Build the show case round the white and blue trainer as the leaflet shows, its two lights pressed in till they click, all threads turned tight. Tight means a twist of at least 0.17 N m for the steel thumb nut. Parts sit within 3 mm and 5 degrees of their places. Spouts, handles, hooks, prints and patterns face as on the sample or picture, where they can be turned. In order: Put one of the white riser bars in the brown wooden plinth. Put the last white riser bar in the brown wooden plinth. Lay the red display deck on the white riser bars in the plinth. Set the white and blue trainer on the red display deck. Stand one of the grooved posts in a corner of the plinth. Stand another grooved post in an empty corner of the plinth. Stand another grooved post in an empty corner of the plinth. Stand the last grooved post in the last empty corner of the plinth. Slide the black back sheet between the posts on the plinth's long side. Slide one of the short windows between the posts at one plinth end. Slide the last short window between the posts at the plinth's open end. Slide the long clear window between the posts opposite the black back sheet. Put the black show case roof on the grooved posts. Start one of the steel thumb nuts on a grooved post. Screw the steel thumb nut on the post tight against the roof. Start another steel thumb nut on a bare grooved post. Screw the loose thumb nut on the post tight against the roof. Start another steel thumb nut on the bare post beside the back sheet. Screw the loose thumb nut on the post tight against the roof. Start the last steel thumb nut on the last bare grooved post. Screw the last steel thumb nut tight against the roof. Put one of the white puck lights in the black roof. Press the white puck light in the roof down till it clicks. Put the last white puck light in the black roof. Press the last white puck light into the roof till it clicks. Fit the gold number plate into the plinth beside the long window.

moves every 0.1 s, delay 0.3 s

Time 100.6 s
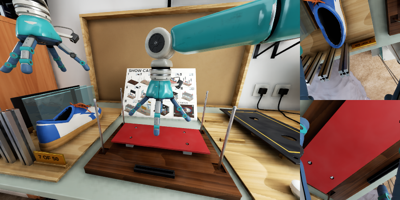C517 R510542322499600500484500401126t500429623i591500613m500571623r405500610e570478283 L430505322500600499594500534126t500593610i590500614m500410613r414500615e373459279 E512517

R501457498500501500500i503500498 L493534513501493500500t500493503i506500494m500503503r511500505e502510505
R509463495500506500500i503500497 L497531505t500497502i505500495r501500500
R517471491500511500500i503500497e518482496 L499522501t500499501i495500503m500512509r498500499
R523482488500514500500e526486495 L500512499i498500501m500511508
R525492486500517500500 Li499500499m500511507
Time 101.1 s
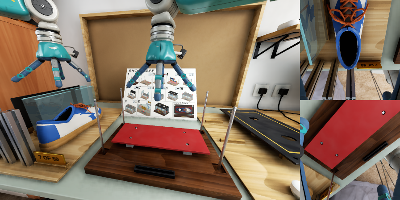C517 R510518322499600500484500401126t500429623i593500611m500571623r404500609e570466282 L421515339500600499580501560126t500585616i596500609m500398603r418500618e376464283 E512517

R526497486499518500500 Li502500497m500509506
R525497487499518500500 Li503500496m500503502
R524497487500518500500 Li506500495m500504503
R524497487500518500500 Lt500494503i508500493m500509504r510500504
R523498487500518500500 Lt500499500i511500489m500502501r500500499
